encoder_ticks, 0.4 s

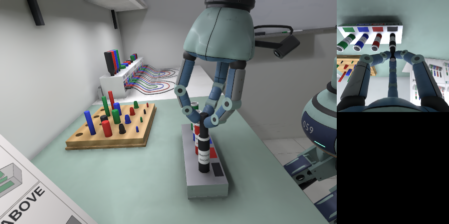R joints -33 16 101 -17 45 -16, 435 256 150, 20 0 -98, 50 86 10, 10, tips 0 -13 146, 11 6 146, -11 7 146. Torso joints 202. Base. Camera 475 514 277, 6 -91 -41, -100 -3 -9
1668,2234,3199,1859,2564,1862,10,0,-13,146,11,6,146,-11,7,146,202,0,0,2048

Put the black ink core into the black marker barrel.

1672,2253,3218,1848,2524,1874,0,0,-5,142,1,0,140,-2,1,140,202,0,0,2048
